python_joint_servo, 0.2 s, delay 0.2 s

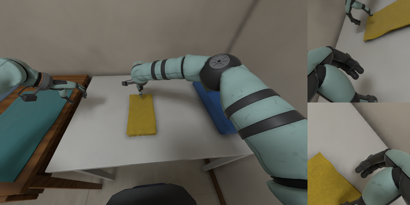R joints 112 22 -107 63 101 -62 89, 649 18 61, -10 -1 -99, 99 0 -10, 57, tips 12 5 104, 18 74 106, 3 75 105. L joints 55 79 -31 100 121 -77 1, 539 300 141, 0 0 -100, -64 77 0, 41, tips 12 -13 105, 18 -66 105, 4 -65 105. Torso joints 180. Base. Head -6 37. Camera 188 -6 493, 65 -8 -76, -10 -100 2
right.servo_j([1.954, 0.388, -1.867, 1.092, 1.756, -1.082, 1.555])
right.gripper.move(0.057)
right.move_thumb(0.012, 0.005, 0.104)
right.move_index(0.018, 0.074, 0.106)
right.move_middle(0.003, 0.075, 0.105)
left.servo_j([0.955, 1.379, -0.543, 1.748, 2.108, -1.336, 0.020])
left.gripper.move(0.041)
left.move_thumb(0.012, -0.013, 0.105)
left.move_index(0.018, -0.066, 0.105)
left.move_middle(0.004, -0.065, 0.105)
torso.move(0.180)
base.move(0.000, 0.000, 0.000)
head.move(-0.099, 0.650)

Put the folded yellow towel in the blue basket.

right.servo_j([1.923, 0.362, -1.870, 1.057, 1.733, -1.064, 1.550])
right.move_middle(0.003, 0.074, 0.105)
left.move_middle(0.004, -0.066, 0.105)
